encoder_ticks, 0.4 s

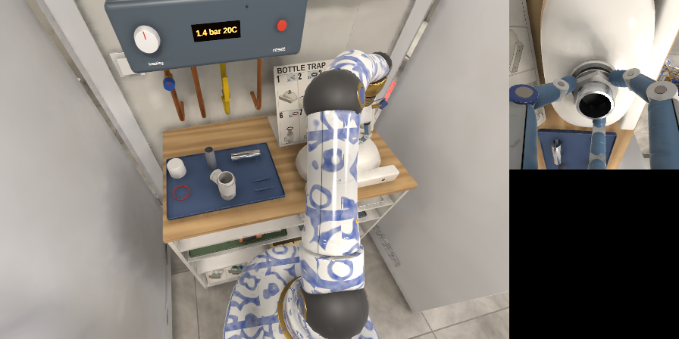R joints 2 46 -43 77 31 70 152, 541 -255 134, -2 -1 -100, -95 33 2, 47, tips 0 -31 146, 31 9 146, -22 21 145. Torso joints 497. Base. Camera 14 140 713, 60 -9 -80, -14 -99 0
2072,2572,1557,2923,2396,2840,3776,47,0,-31,146,31,9,146,-22,21,145,497,0,0,2048

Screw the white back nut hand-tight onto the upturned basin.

2072,2573,1557,2921,2396,2842,3780,49,0,-32,146,33,10,146,-22,22,145,497,0,0,2048
